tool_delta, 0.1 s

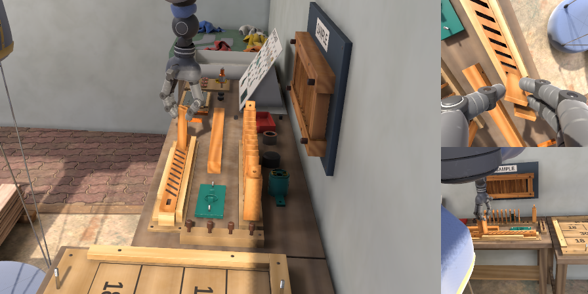R -95 545 1462, -3 100 5, -87 -5 49, 26, tips 0 -26 176, 15 16 175, -15 30 179. Base. Camera 698, 2 41 91, 100 -4 0

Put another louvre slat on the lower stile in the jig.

R501499482500500499509t500495500i500509501m500504500
